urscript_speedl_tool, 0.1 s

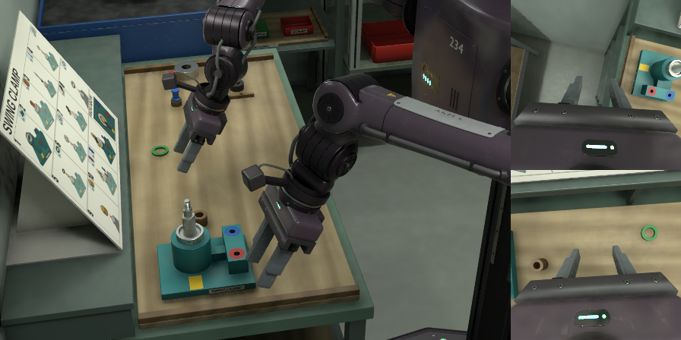R -172 932 1348, -46 89 -7, -18 -1 98, 57. L -18 821 902, -45 88 -13, -29 0 96, 46. Base. Camera 1010, -2 58 81, 100 3 0

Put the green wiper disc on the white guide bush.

speedl(in_tool([0.026, 0.217, 0.073, -0.18, 0.08, 0.33]), a=5) # right
rq_move(124) # right
speedl(in_tool([0.000, 0.000, 0.000, 0.00, 0.00, 0.00]), a=5) # left
rq_move(148) # left
set_base([0.000, 0.000, 0.00])
